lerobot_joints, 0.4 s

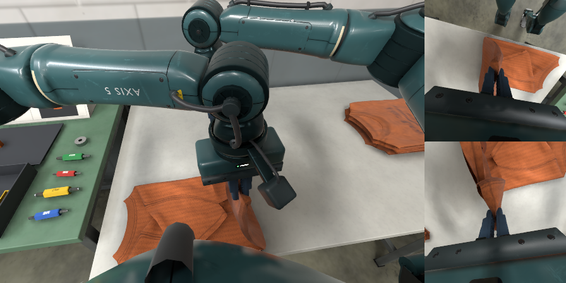R joints 100 22 -93 90 96 -97 -112, 471 -77 1068, 0 -11 -99, 0 99 -11, 6. L joints 96 3 -84 112 -84 87 109, 278 -86 1068, -1 -12 -99, 0 99 -12, 7. Torso joints 445. Base. Head -9 46. Camera 109 -12 1374, 69 -10 -72, -15 -99 0
{"right_j1.pos": 99.5, "right_j2.pos": 21.7, "right_j3.pos": -92.7, "right_j4.pos": 90.1, "right_j5.pos": 96.5, "right_j6.pos": -96.8, "right_j7.pos": -111.8, "right_grip.pos": 6, "left_j1.pos": 96.0, "left_j2.pos": 3.5, "left_j3.pos": -84.3, "left_j4.pos": 112.1, "left_j5.pos": -83.9, "left_j6.pos": 86.8, "left_j7.pos": 109.0, "left_grip.pos": 6, "t1.pos": 444.6, "forward.pos": 0.0, "left.pos": 0.0, "turn_left.pos": 0.0, "pan.pos": -8.6, "tilt.pos": 45.9}

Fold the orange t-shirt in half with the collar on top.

{"right_j1.pos": 98.8, "right_j2.pos": 11.7, "right_j3.pos": -95.8, "right_j4.pos": 83.4, "right_j5.pos": 95.8, "right_j6.pos": -97.3, "right_j7.pos": -109.0, "right_grip.pos": 5, "left_j1.pos": 92.4, "left_j2.pos": 14.3, "left_j3.pos": -85.4, "left_j4.pos": 122.7, "left_j5.pos": -88.3, "left_j6.pos": 82.6, "left_j7.pos": 108.7, "left_grip.pos": 6, "t1.pos": 444.1, "forward.pos": 0.0, "left.pos": -0.1, "turn_left.pos": 0.0, "pan.pos": -8.5, "tilt.pos": 46.0}
